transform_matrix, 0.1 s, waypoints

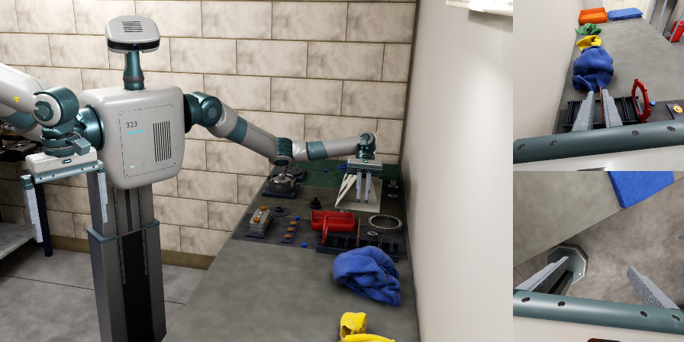R 466 -380 415, 0 0 -100, 0 -100 0, 128. L 463 659 189, 49 -66 -56, -79 -61 2, 17. Base. Camera 1428 -695 880, -71 62 -34, 66 75 1
right matrix: 1.000 0.000 -0.002 0.466 0.000 -1.000 0.000 -0.380 -0.002 0.000 -1.000 0.415; gripper: 0.128
left matrix: 0.357 -0.794 0.492 0.463 -0.436 -0.607 -0.664 0.659 0.826 0.023 -0.563 0.189; gripper: 0.017
base: 0.000 0.000 0.000

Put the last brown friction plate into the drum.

right matrix: 1.000 0.000 -0.002 0.467 0.000 -1.000 0.002 -0.380 -0.002 -0.002 -1.000 0.415
left matrix: 0.344 -0.825 0.449 0.467 -0.504 -0.566 -0.653 0.653 0.792 -0.001 -0.610 0.166
